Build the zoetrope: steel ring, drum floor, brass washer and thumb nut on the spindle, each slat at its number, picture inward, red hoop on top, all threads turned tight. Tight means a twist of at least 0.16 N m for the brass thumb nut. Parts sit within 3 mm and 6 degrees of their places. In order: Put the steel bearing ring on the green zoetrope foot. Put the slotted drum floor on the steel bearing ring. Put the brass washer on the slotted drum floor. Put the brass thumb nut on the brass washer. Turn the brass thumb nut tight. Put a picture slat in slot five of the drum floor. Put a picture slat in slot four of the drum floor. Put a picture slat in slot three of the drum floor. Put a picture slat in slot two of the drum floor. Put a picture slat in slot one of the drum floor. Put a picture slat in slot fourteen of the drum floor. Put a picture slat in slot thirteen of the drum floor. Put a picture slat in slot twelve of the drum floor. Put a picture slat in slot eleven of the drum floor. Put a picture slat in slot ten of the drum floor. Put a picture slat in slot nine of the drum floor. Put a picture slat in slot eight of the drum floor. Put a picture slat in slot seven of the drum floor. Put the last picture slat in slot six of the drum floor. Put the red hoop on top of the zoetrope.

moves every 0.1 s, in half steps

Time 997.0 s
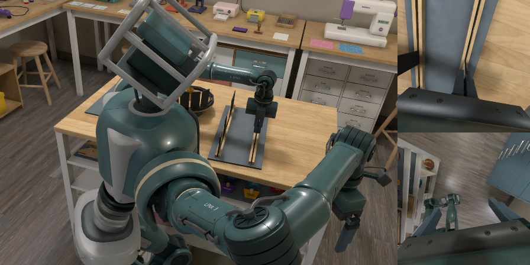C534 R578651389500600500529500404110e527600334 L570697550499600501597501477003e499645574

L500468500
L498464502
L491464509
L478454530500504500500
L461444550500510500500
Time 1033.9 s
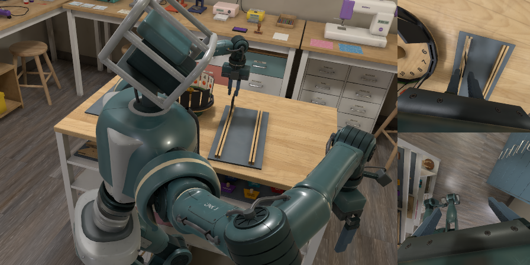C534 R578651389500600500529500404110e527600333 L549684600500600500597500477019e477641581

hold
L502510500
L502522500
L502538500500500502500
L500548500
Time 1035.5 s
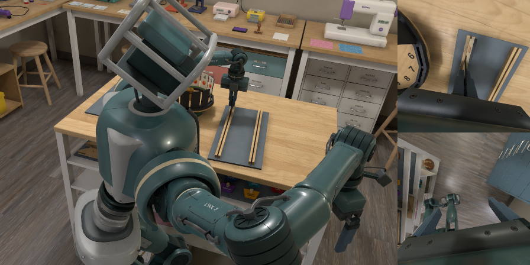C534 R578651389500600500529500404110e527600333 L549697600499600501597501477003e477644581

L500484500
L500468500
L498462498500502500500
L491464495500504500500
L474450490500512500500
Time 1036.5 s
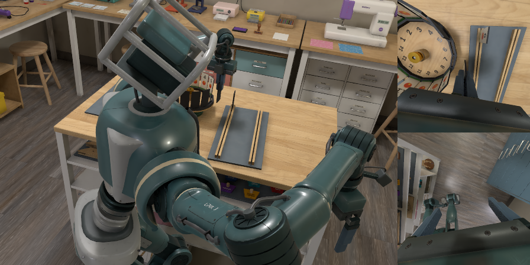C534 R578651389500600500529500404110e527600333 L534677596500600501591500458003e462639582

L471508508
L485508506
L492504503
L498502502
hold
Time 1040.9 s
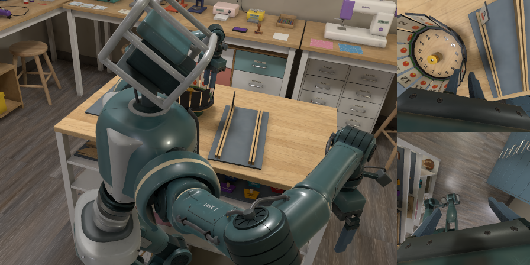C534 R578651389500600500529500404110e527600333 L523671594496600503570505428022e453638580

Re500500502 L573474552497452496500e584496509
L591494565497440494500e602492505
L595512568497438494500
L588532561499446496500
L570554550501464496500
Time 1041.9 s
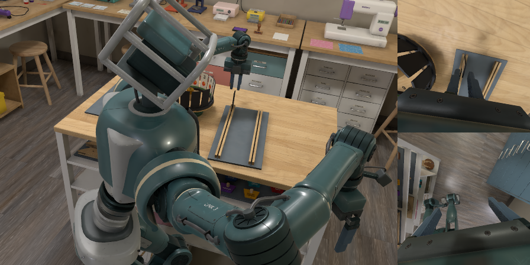C534 R578651389500600500529500404110e527600334 L552685614500600500597500477019e487641579

L500502500
hold
hold
hold
L500508500500500502500
L502520498
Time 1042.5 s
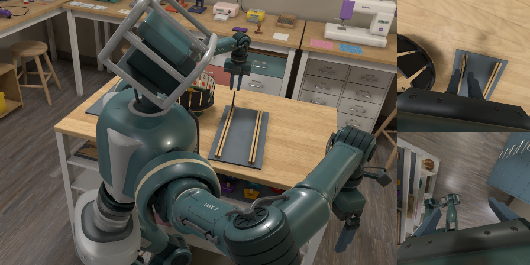C534 R578651389500600500529500404110e527600334 L552686614499600500597501477019e487641579

L502538498500500502500
L500548500
L500546500
L500536500
L500520500
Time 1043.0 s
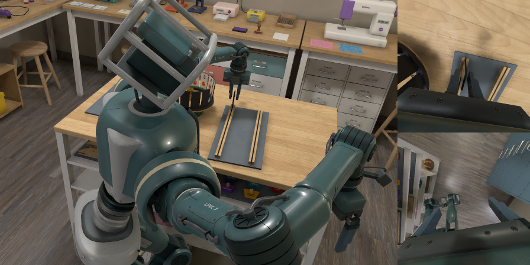C534 R578651389500600500529500404110e527600334 L552697614499600500597501477019e486645579

hold
hold
L500500500500500500481
hold
hold
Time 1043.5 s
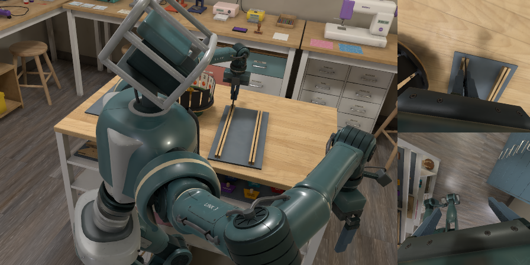C534 R578651389500600500529500404110e527600334 L552697614499600500597501477004e486645579

hold
hold
hold
L500484500
L500468498
L499464496
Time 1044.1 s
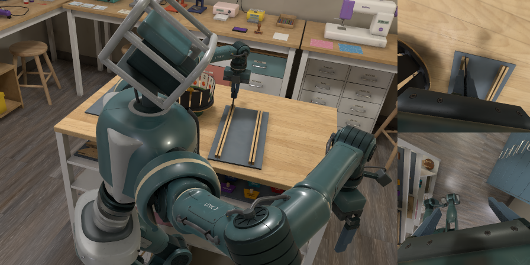C534 R578651389500600500529500404110e527600334 L552694613499600500597501477003e486644579

L495466493500502500500
L483458480500508500500
L466448463500514500500
L451446443500520500500
L441454434498524498500
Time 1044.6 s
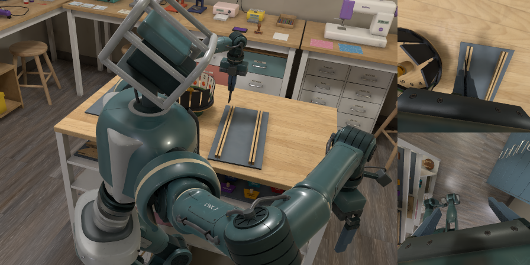C534 R578651389500600500529500404110e527600334 L546682606499600501595501468003e476641581

L441468442498520498500
L443482458498514500500
L453498481
L462508500
L473512506
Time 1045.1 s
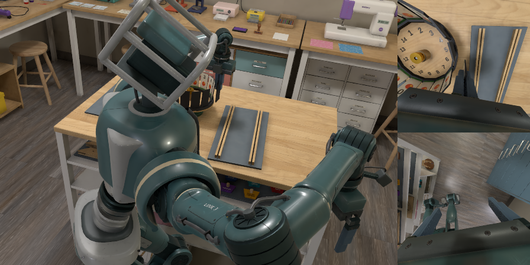C534 R578651389500600500529500404110e527600334 L533677597500600500591500458003e460640581

L485508506
L492504503
hold
hold
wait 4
L495502505500500502500
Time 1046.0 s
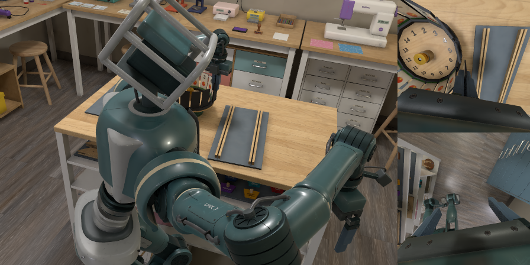C534 R578651389500600500529500404110e527600334 L529679598500600500591500458003e458640581

L487504510501500504500
L483508511503500504500
L485510508503500504500
L490512503
L496514501
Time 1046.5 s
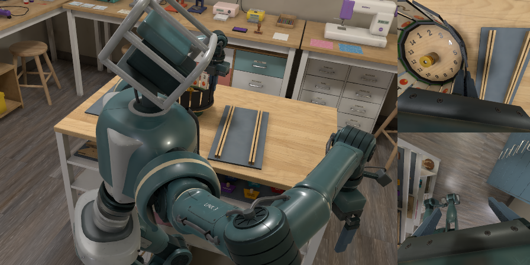C534 R578651389500600500529500404110e527600334 L526681600497600501591503458003e456640581

L498512498
L500510498
hold
hold
hold
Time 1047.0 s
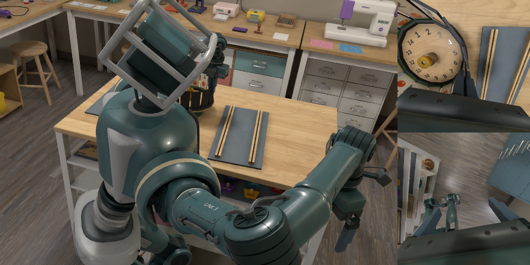C534 R578651389500600500529500404110e527600334 L526683600497600501591504458003e456640581

hold
L500504500
L500508500
L502506500501500504500
L504502499503500506500
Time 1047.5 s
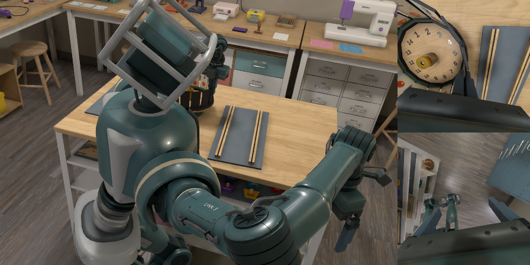C534 R578651389500600500529500404110e527600334 L526684600495600502590505458003e456640581

hold
hold
L500500500500500500500
hold
L500500500500500500511
hold
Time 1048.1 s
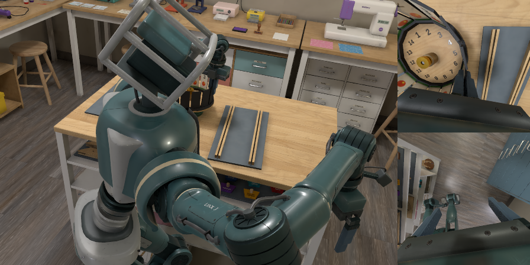C534 R578651389500600500529500404110e527600334 L526684600494600503590507458008e457640581

hold
hold
L500500500500500500508
L500490500
L500474500
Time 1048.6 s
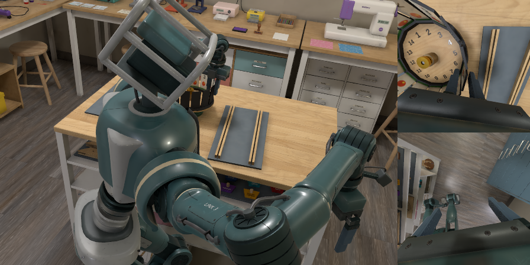C534 R578651389500600500529500404110e527600334 L526683600494600503590507458022e457640581

L496452503500502500500
L489438508500504500520
L471442523500508500500
L450454542500514498500
L427476562498520498500
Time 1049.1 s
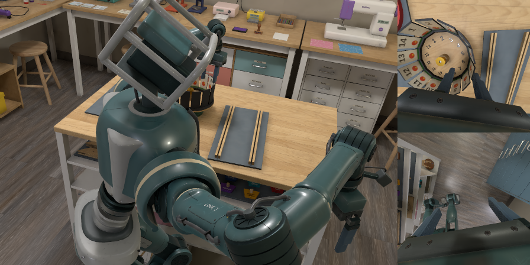C534 R578651389500600500529500404110e527600334 L520670605495600503588506452042e455639581

L409492577498526498500
L399502582499528496500
L396502587499530496500
L396502587500530498500
L400504584498530498500
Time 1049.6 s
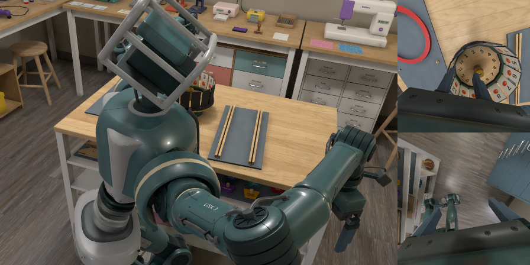C534 R578651389500600500529500404110e527600333 L494669627498600501572502431042e442637578

L401514582498526498500
L409528577500524498500
L421554569502518500500
L434578557500510500500
L450592544
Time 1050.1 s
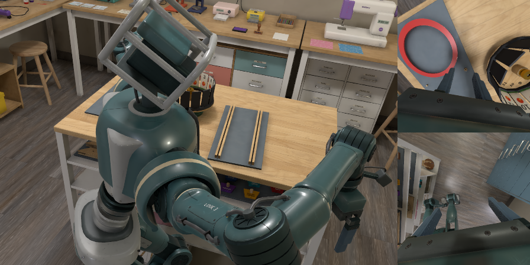C534 R578651389500600500529500404110e527600333 L470680646500600499559499419042e442637578

L463594534
L477572522
L488546512
L495520505
hold
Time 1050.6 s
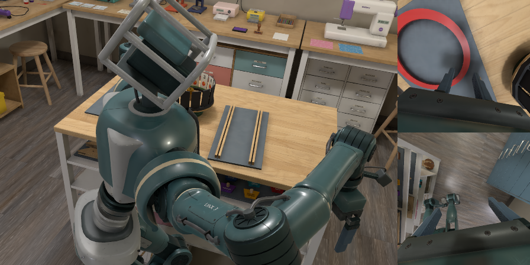C534 R578651389500600500529500404110e527600333 L464696652500600499558500419042e446639579

L500500500
hold
hold
L504514497500504500500
L505528495500508500500
L503544495500508500500
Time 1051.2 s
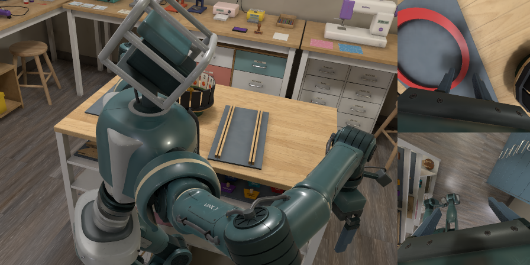C534 R578651389500600500529500404110e527600334 L465699651500600500556500417042e445639579

L503552495502506500500
L502544498
L500526498
L500512500
L500504500
